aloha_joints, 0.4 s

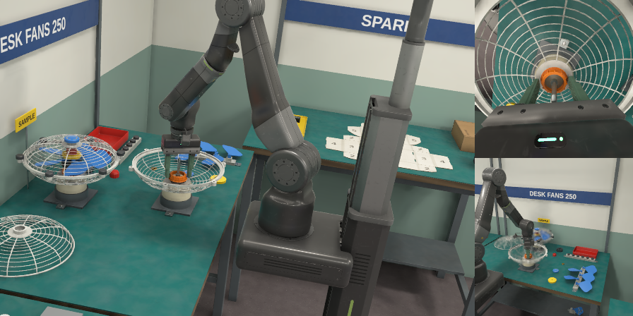R joints 17 35 108 0 37 -134, 406 -176 109, 0 0 -100, 90 44 0, 58. Torso joints 491. Base. Camera 60 1419 865, 10 -92 -39, -98 -15 12
[0.302, 0.614, 1.887, 0.004, 0.641, -2.335, 0.53, 0.491, 0.000, 0.000, 0.000]

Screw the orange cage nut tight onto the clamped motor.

[0.299, 0.614, 1.891, -0.004, 0.632, -2.325, 0.34, 0.491, 0.000, 0.000, 0.000]
